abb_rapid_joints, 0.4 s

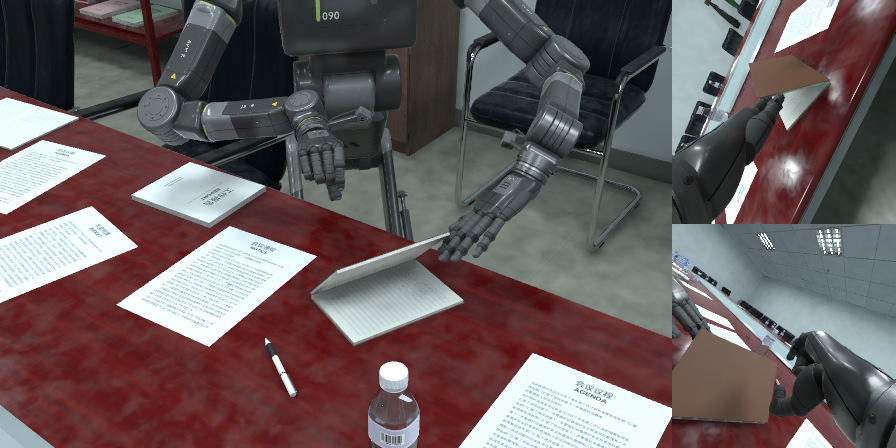R joints 37 33 -62 115 -29 -63 77, 536 -81 152, 70 9 -71, 71 3 70, 27, tips 16 18 106, 16 75 107, 6 44 74, -10 40 66, -21 39 60. L joints 56 32 -52 66 82 -57 -61, 610 173 60, 24 1 -97, -29 96 -6, 29, tips 56 -104 74, 26 -143 97, 4 -154 102, -18 -145 98, -40 -121 88. Torso joints 287. Camera 1675 -189 796, -85 7 -52, 11 99 -4
T_ROB_R: MoveAbsJ [37.4,32.9,-62.3,114.7,-29.0,-63.4,76.8], vmax, fine, tool0;
T_ROB_R: g_MoveTo 26.6;
T_ROB_R: Set_thumb [16.0,18.0,106.3];
T_ROB_R: Set_index [16.3,75.2,107.3];
T_ROB_R: Set_middle [6.3,44.0,73.8];
T_ROB_R: Set_ring [-9.7,39.8,65.9];
T_ROB_R: Set_little [-20.9,38.7,59.7];
T_ROB_L: MoveAbsJ [56.3,31.5,-51.6,66.3,81.5,-57.4,-61.1], vmax, fine, tool0;
T_ROB_L: g_MoveTo 29.4;
T_ROB_L: Set_thumb [55.7,-104.1,73.9];
T_ROB_L: Set_index [26.4,-143.4,97.2];
T_ROB_L: Set_middle [4.3,-153.7,102.0];
T_ROB_L: Set_ring [-17.6,-144.9,97.7];
T_ROB_L: Set_little [-39.6,-120.7,88.1];
Set_torso [287.5];

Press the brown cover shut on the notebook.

T_ROB_R: MoveAbsJ [37.2,35.4,-56.3,118.3,-15.5,-76.3,74.5], vmax, fine, tool0;
T_ROB_R: g_MoveTo 27.0;
T_ROB_R: Set_thumb [16.1,18.0,106.3];
T_ROB_R: Set_index [16.2,75.3,107.4];
T_ROB_R: Set_middle [6.3,44.0,74.6];
T_ROB_R: Set_ring [-9.7,39.9,65.8];
T_ROB_R: Set_little [-21.5,38.4,59.8];
T_ROB_L: MoveAbsJ [49.3,27.9,-46.8,55.6,86.3,-46.6,-71.6], vmax, fine, tool0;
T_ROB_L: g_MoveTo 29.2;
T_ROB_L: Set_index [26.4,-143.3,96.3];
T_ROB_L: Set_middle [4.3,-153.6,102.0];
T_ROB_L: Set_ring [-17.6,-145.1,97.6];
T_ROB_L: Set_little [-39.8,-122.3,85.4];
